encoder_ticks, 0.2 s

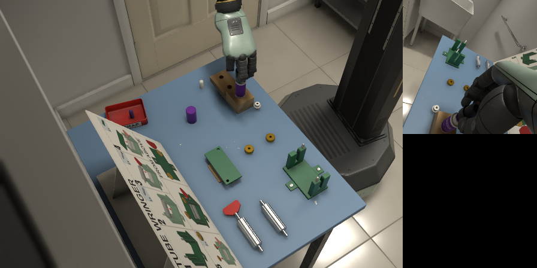R joints -3 13 99 37 -101 -66, 540 150 147, 0 0 -100, 16 99 0, 19, tips 20 35 148, 30 73 149, 7 74 149, -13 52 67. Torso joints 832. Base. Camera 900 868 1036, -17 -53 -83, -93 37 -4
2012,2201,3179,2468,896,1292,19,20,35,148,30,73,149,7,74,149,-13,52,67,832,0,0,2048

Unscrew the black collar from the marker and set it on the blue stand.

2012,2204,3185,2469,889,1298,4,19,51,143,29,66,147,7,66,146,-13,52,67,832,0,0,2048
